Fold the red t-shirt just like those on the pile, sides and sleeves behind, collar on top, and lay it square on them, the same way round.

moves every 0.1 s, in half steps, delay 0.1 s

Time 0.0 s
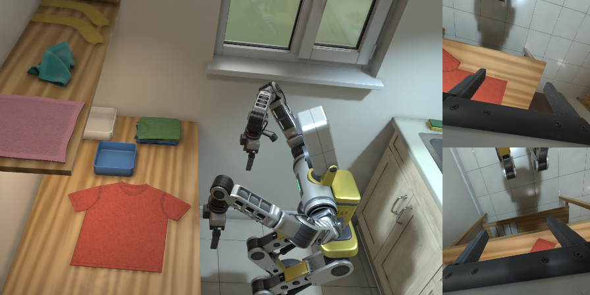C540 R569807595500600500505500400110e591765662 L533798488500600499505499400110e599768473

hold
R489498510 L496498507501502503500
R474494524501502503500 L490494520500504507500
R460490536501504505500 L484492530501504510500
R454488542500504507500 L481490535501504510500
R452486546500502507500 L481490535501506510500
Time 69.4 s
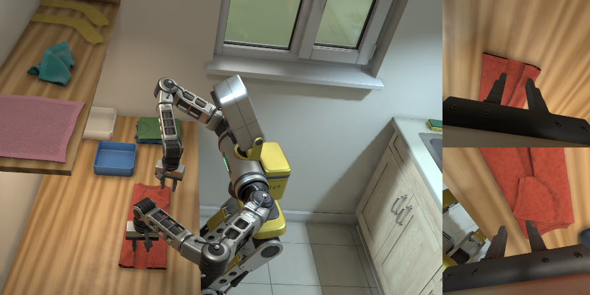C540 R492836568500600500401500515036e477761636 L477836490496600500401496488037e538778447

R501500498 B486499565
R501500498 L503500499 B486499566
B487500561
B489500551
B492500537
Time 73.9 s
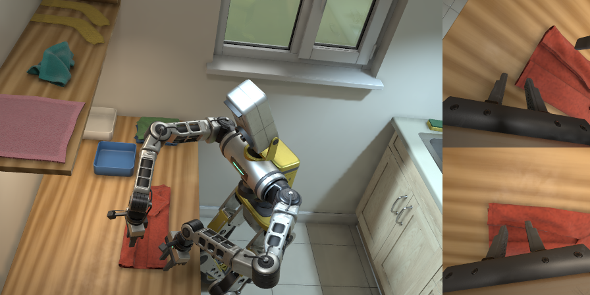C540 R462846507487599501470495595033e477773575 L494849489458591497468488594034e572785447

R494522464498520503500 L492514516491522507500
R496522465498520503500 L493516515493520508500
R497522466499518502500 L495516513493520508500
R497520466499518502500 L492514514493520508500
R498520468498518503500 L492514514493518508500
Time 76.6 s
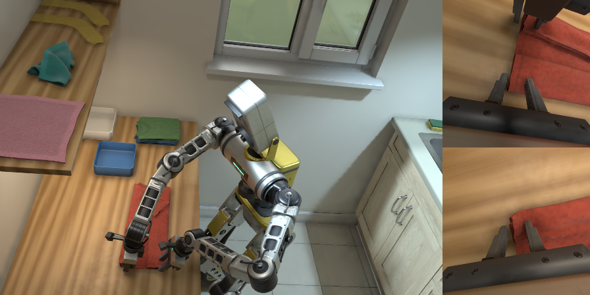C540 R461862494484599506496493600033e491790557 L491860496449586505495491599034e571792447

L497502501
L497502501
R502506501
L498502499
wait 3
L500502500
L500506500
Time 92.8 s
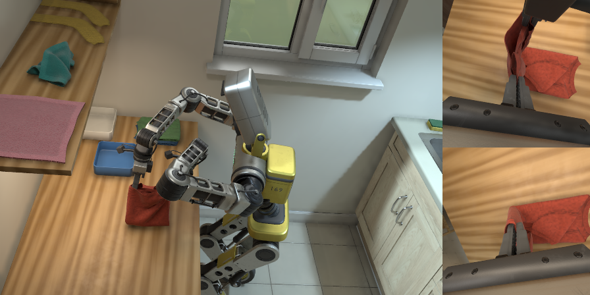C540 R459821554486596475496525597004e502764631 L489820555451584476495525597004e495755502

R498528538493500500500 L498526538493500500500
R499526537 L499526537494500499500
R499524537496500500500 L500526535496500500500
R500524535494500499500 L500524535496500500500
R499524532493500500500 L500524535493502500500
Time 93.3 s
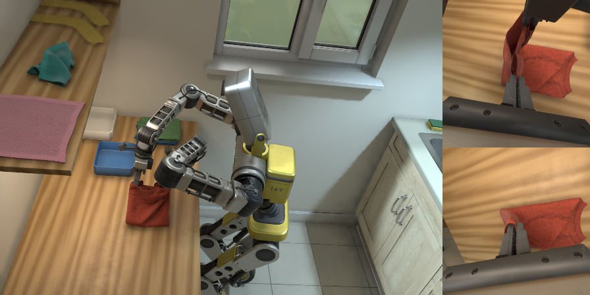C540 R459827563486594471496529596004e502767641 L488826564451583472495529595004e492757514

R499526532493500500500 L499524532493502500500
R499526532494500499500 L499526529496500500500
R500526531494500499500 L499526529496500500500
R499526529496500500500 L500526531494500499500
R499526529495500501500 L500526531493500500500
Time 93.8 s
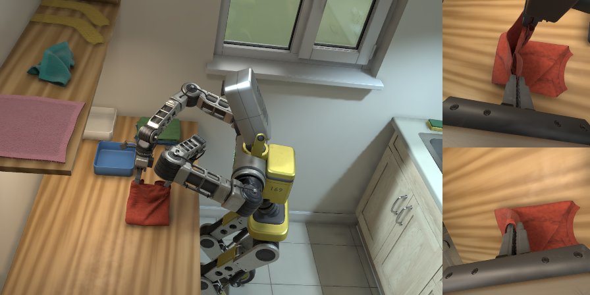C540 R459834571486593465496535594004e503772651 L488833573451581468496535594004e491762526

R499526529493500500500 L499526529495500501500
R500526531494500499500 L499526529496500500500
R500526528494500499500 L500526528496500500500
R501526526496500500500 L501526526496500500500
R501526526496500500500 L501526526496500500500
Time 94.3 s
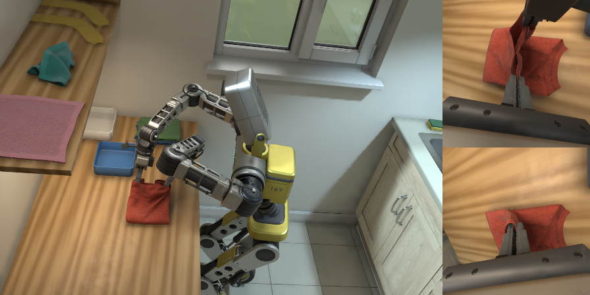C540 R459841580486591460496540592004e506778660 L488841581452579463495540592004e492768539

R499528525495500501500 L499528525494500499500
R497528524495500501500 L500528523
R499526521496500500500 L501524522496502500500
R500522519496500500500 L500522519
R500522519496500500500 L499522518497500501500
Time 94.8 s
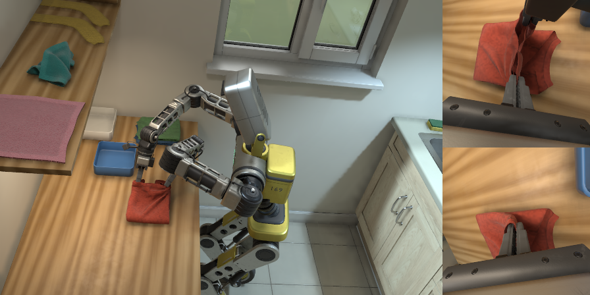C540 R458848586486589456496544590004e509783666 L488847587452578460496544590004e494774547

R500524516496500500500 L500524516497500501500
R501524514 L500524516496500500500e507526520
R499524513497500501500 L501524514496500500500e506528517
R499524513497500501500 L500522512
R499516509 L500514507
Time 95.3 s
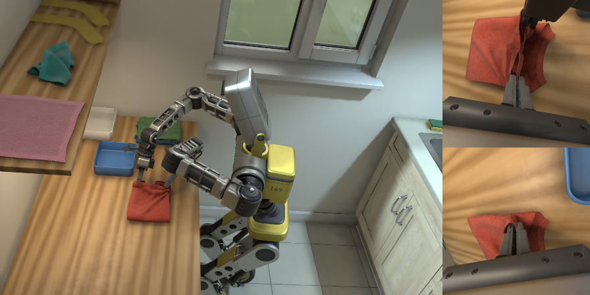C540 R458855590486587453496546588004e511788669 L488854591452577457496547588004e496780553

R501504503498500499500
hold
R500500500
hold
hold
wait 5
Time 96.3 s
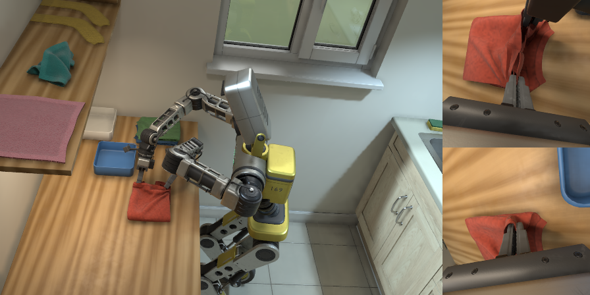C540 R458855590487587453496547588004e511788669 L488854591452577457496546588004e496780553

hold
R500504500 L500506500
R499508502500500500510 L499508502500500500510
R499508502500500500508 L499508502500500500509
R500506500500500500503 L500506500
R500504500502500501500 L502504501
R501502503504500500500 L500502504503500499500
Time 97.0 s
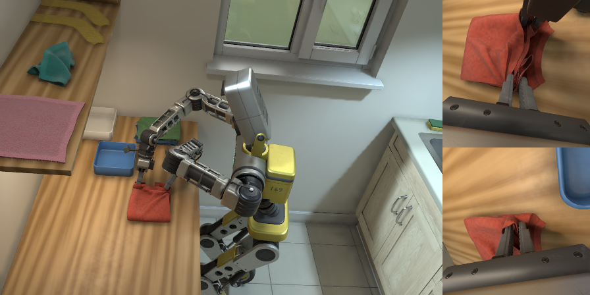C540 R458857590487587453496547588015e511789669 L487856591452577457496547588013e496781553

R501500510507500500500 L498502511506500501500
R500500516509500501500 L500500516509500501503
R499498521512500500500 L501498522512500500500
R498496522513500501500 L498498522513500501500
R498496522513500501500 L498498522515500502497
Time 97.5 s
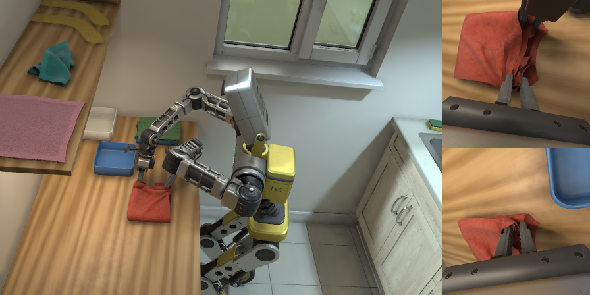C540 R458857594486591460496539592015e510786669 L487856595452579463496540592016e496781553

R500498523514500499500 L500496523516500500500
R498494522516500500500 L498492522516500500500
R499490521518500501500 L499490521516500500500
R499486521519500500500 L499486521518500501500
R498480520519500500503e496466488 L500482519521500501506
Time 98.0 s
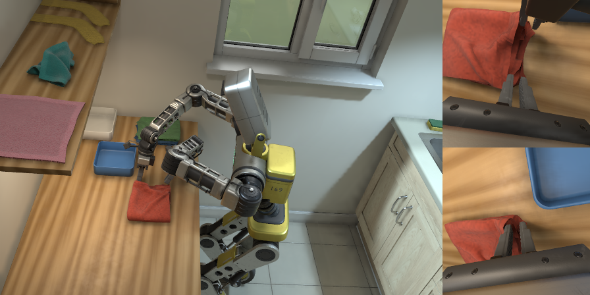C540 R458855599485595472495527596015e510782668 L487855600451583474495528596013e495780552

R498470515518500501500 L498472515519500500500
R501462510520500502506 L498462511519500500506
R501452505521500501500 L500452504518500501500
R500444500519500500506 L501446498518500501506
R501440491516500500500 L500442493518500501500
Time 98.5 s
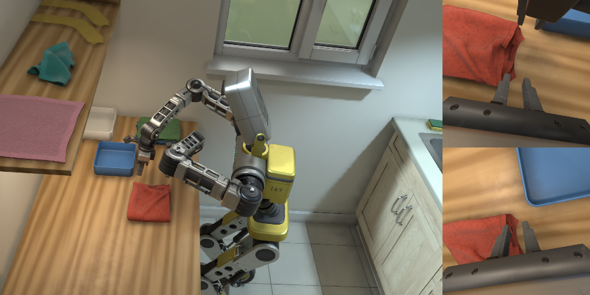C540 R458845603485598491495508600030e508771662 L487844604450586490495509600030e492774543

R501444487514500499500 L500444488513500501500
R500466488 L499464490507500500500
R500488496503500499500
L500502500500500500500
hold
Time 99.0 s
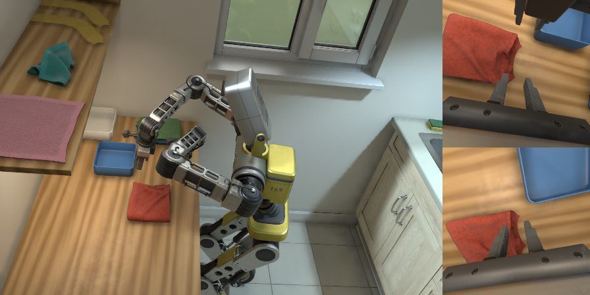C540 R458836601485599499495500600030e508766658 L487835602450587498495500600030e491770538

L502500497
L506492478504496498500
L510482457508492495503
L511478443509490493500
L511478439509490493500
